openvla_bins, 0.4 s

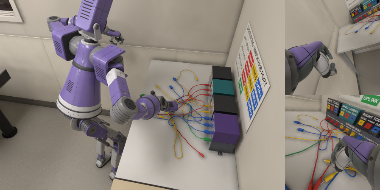R 164 97 1350, -6 47 88, 96 -21 18, 0, tips 17 40 105, 20 49 107, 7 44 63, -10 42 56. L -182 -384 1643, 21 69 69, -96 28 1, 7, tips 17 -31 106, 18 -63 108, 6 -43 74, -10 -40 66. Base. Camera 1041, -3 -72 -69

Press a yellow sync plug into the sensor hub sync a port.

128 126 118 128 126 126 1 127 121 132 127 136 133 128 128 129 128 128 129 128 128 128 128 128 128 19 128 128 128 128 128 128 128 128 128 128 128 128 128 128 128
